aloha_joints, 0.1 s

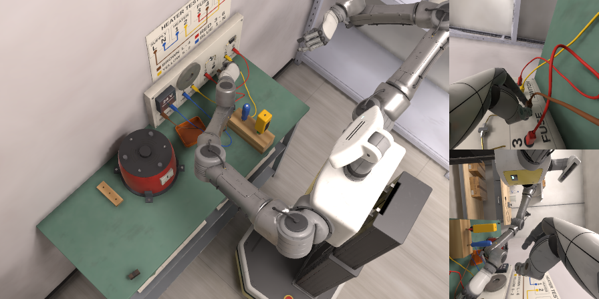R joints 45 119 -77 115 11 67 6, 438 -397 371, 61 54 -57, -45 84 32, 19, tips 15 26 134, 17 76 135, 7 47 80, -10 43 71. L joints 73 4 -96 59 1 -13 34, 695 -290 83, 69 -20 -69, 15 98 -13, 1, tips 16 -37 135, 17 -60 135, 7 -49 67, -11 -47 60. Torso joints 774. Base. Camera 135 641 1755, 19 -36 -92, -81 -58 6
[1.282, 0.067, -1.683, 1.023, 0.025, -0.224, 0.596, 0.01, 0.016, -0.037, 0.135, 0.017, -0.060, 0.135, 0.007, -0.049, 0.067, -0.011, -0.047, 0.060, 0.790, 2.082, -1.352, 2.003, 0.197, 1.173, 0.111, 0.18, 0.015, 0.026, 0.134, 0.017, 0.076, 0.135, 0.007, 0.047, 0.080, -0.010, 0.043, 0.071, 0.774, 0.000, 0.000, 0.000]

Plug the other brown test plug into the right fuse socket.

[1.285, 0.061, -1.684, 1.001, 0.032, -0.209, 0.592, 0.00, 0.017, -0.059, 0.127, 0.021, -0.040, 0.127, 0.007, -0.049, 0.068, -0.011, -0.047, 0.060, 0.790, 2.082, -1.352, 2.003, 0.197, 1.173, 0.111, 0.19, 0.015, 0.025, 0.134, 0.016, 0.075, 0.135, 0.007, 0.047, 0.080, -0.010, 0.043, 0.071, 0.774, 0.000, 0.000, 0.000]
